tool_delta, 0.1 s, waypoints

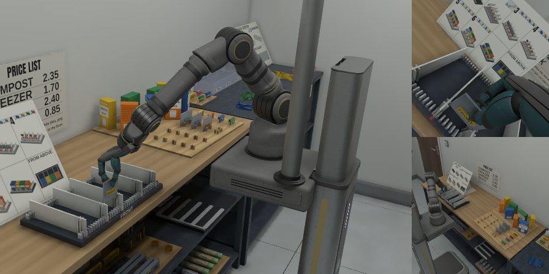R -225 641 1254, 4 99 -13, -93 9 35, 0, tips 12 32 104, 17 45 104, 4 44 103. Base. Camera 757, 2 36 93, 100 -6 0

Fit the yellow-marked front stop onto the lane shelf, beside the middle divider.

R502500503500492501500t501509497i500495498m500496498 B500499500
